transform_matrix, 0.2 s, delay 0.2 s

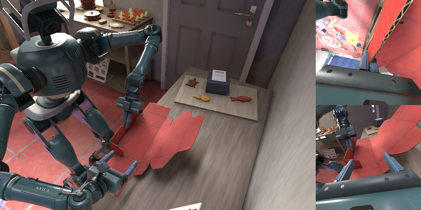R 527 -172 105, -8 96 -26, 100 8 1, 87. L 398 8 46, 7 -55 -83, 99 12 1, 3. Base. Camera 843 -484 742, -37 65 -66, 86 51 2
right matrix: -0.034 0.997 -0.076 0.527 0.258 0.082 0.963 -0.172 0.965 0.014 -0.260 0.105; gripper: 0.087
left matrix: -0.090 0.993 0.073 0.398 0.824 0.115 -0.554 0.008 -0.559 0.011 -0.829 0.046; gripper: 0.003
base: 0.000 0.000 0.000

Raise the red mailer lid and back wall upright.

right matrix: 0.005 1.000 -0.012 0.581 0.098 0.011 0.995 -0.178 0.995 -0.006 -0.098 0.081; gripper: 0.108
left matrix: -0.092 0.993 0.072 0.399 0.822 0.117 -0.557 0.008 -0.562 0.008 -0.827 0.045; gripper: 0.001
